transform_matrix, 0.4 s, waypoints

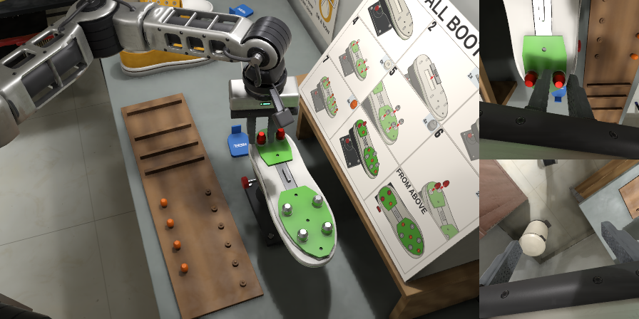R 321 -98 355, 0 0 -100, 0 100 0, 110. L 464 418 180, 0 0 -100, -99 -17 0, 23. Base. Camera 474 -176 873, -5 61 -79, 100 9 0
right matrix: -1.000 0.002 0.000 0.321 0.002 1.000 0.002 -0.098 0.000 0.002 -1.000 0.355; gripper: 0.110
left matrix: 0.168 -0.986 -0.001 0.464 -0.986 -0.168 0.003 0.418 -0.003 0.000 -1.000 0.180; gripper: 0.023
base: 0.000 0.000 0.000

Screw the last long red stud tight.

right matrix: -1.000 0.001 0.000 0.321 0.001 1.000 0.002 -0.098 0.000 0.002 -1.000 0.355
left matrix: 0.903 -0.429 -0.003 0.464 -0.429 -0.903 0.000 0.417 -0.003 0.001 -1.000 0.180
